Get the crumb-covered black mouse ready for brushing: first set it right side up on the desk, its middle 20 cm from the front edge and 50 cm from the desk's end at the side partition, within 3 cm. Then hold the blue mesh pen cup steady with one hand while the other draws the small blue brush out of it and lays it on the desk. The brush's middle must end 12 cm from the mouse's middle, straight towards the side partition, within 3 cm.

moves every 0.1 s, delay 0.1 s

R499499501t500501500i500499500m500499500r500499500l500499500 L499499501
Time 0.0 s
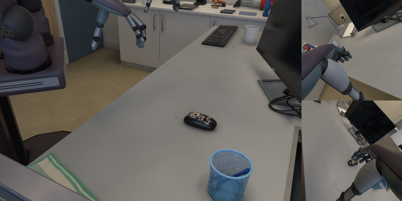C530 R474563440500600500596500527114t515476637i521609641m504609641r487610636l472611618e368471450 L510558541500600500404500473114t515524637i521391641m504391641r487390636l472389618e396487520

R504502500500498500500t500511502i500488500m500488500r500488500l501490503
R512507499500495500500t500512502l501489502
R525515497500490500500i500489500m500488500r500488500l500487501
R538524494500485500500t500507500m500495500r500495500l500495500
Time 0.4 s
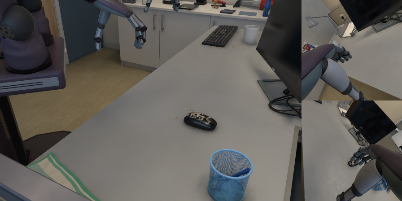C530 R475564440500600500596500530097t515486639i521598641m504598641r487599636l473600621e370471449 L510558541500600500404500473114t515524637i521391641m504391641r487390636l472389618e396487520

R549531493500481500500t500505500i500495500m500495500r500495500l500496500
R556535492500479499500t500505501i500498500m500499500l500499500
R559537492499477499500t500517502i500490500m500494500
R561538491499477499500t500507501i500497500m500498500r500499500
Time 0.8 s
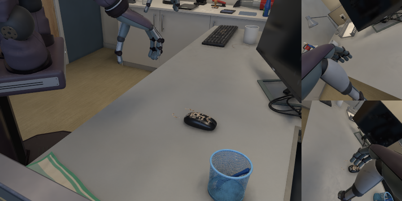C530 R490573438499600501588500547085t515493640i521593641m504593641r488593636l473595621e389471442 L510558541500600500404500473114t515524637i521391641m504391641r487390636l472389618e396487520

R561538491499476499500t500513500i500494500m500496500
R561538491500476499500t500490499i500504500m500501500
R561538491500476499500t500490499
R561538492501476499500
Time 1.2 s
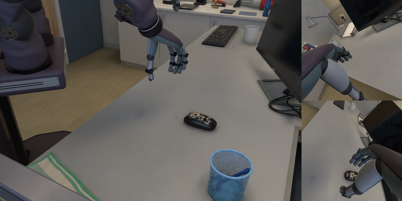C530 R509584434499600500574501568075t515500641i521589641m504590641r488593636l473595621e418478441 L510558542500600500404500473114t515524637i521391641m504391641r487390636l472389618e396487520

R560538492501477499500
R558537492501478499500
R550533493500481499500
R540526494500484499500
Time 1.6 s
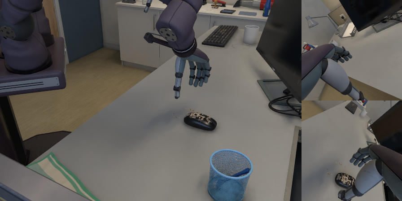C530 R528596432499600500555500584083t515493640i521591641m504591641r488593636l473595621e442493440 L510558541500600500404500473114t515524637i521391641m504391641r487390636l472389618e396487520

R527517497
R514509498500494499500
hold
R501500500
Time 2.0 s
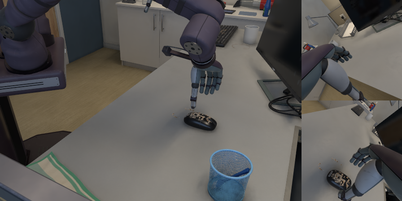C530 R536602430499600500545500589083t515493640i521591641m504591641r488593636l473595621e454506438 L510558541500600500404500473114t515524637i521391641m504391641r487390636l472389618e396487520

hold
hold
R499500501i500499500m500499500r500499500l500499500
R500507501500501499500t500503500i500495500m500495500r500495500l500495500
R500517502500502499500
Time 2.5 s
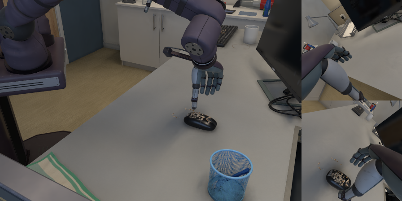C530 R537602430500600500544500590083t515493640i521591641m504591641r488592636l473594621e454507438 L510558541500600500404500473114t515524637i521391641m504391641r487390636l472389618e396487520

R501530502t500503500
R501539503500503500500t500503500i500498500
R500543503t500511500i500494499m500497499
R500540502t500503500i500498500m500499500
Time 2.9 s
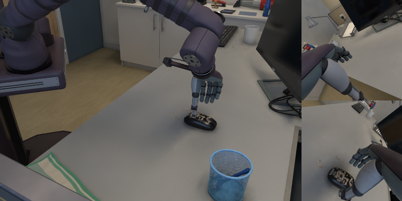C530 R537611431500600500546500589074t515497640i521586641m504586641r488588636l473590621e456510438 L510558541500600500404500473114t515524637i521391641m504391641r487390636l472389618e396487520

R499532501t500498500i500502500m500501500
R499523500
R499513500
hold
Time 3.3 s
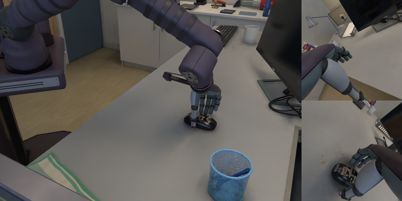C530 R537621431500600500547500588074t515498640i521586641m504586640r488588636l473590621e459516437 L510558541500600500404500473114t515524637i521391641m504391641r487390636l472389618e396487520

R499502501
hold
hold
hold
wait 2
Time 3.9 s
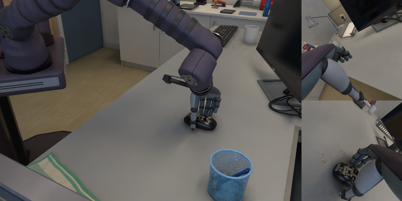C530 R537623431500600500547500588074t515497640i521586641m504587640r488588636l473590621e459517436 L510558541500600500404500473114t515524637i521391641m504391641r487390636l472389618e396487520

R498498500
R498497500
hold
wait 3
Rt500511499i500488500m500488500r500488500l500488500
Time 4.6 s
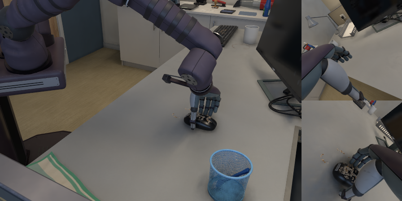C530 R537622431500600500547500588074t515497640i521586641m504587640r488588636l473590621e459517436 L510558541500600500404500473114t515524637i521391641m504391641r487390636l472389618e396487520

hold
Rt500511500i500488500m500488500r500488500l500489500
Rt500503500i500495500m500495500
Rt500500501i500499500m500500499r500496500l500496500
